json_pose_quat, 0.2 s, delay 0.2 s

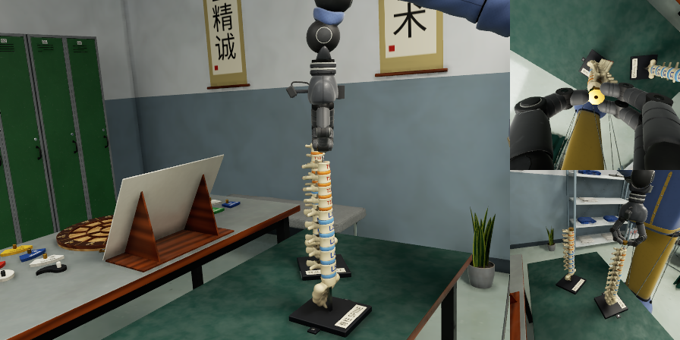R 592 157 430, 5 1 -100, 26 -96 0, 14, tips 0 -20 159, 15 17 161, -15 16 160. Base. Camera 304 1236 596, 39 -90 -18, -92 -38 -7
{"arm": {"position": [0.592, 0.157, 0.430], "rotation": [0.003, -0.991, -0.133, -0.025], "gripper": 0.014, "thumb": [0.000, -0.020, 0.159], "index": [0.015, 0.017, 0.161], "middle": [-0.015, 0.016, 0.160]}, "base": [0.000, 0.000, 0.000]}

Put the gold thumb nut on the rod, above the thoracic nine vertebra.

{"arm": {"position": [0.592, 0.157, 0.427], "rotation": [0.007, -0.990, -0.133, -0.045], "gripper": 0.000, "thumb": [0.000, -0.016, 0.157], "index": [0.015, 0.011, 0.158], "middle": [-0.015, 0.013, 0.158]}}
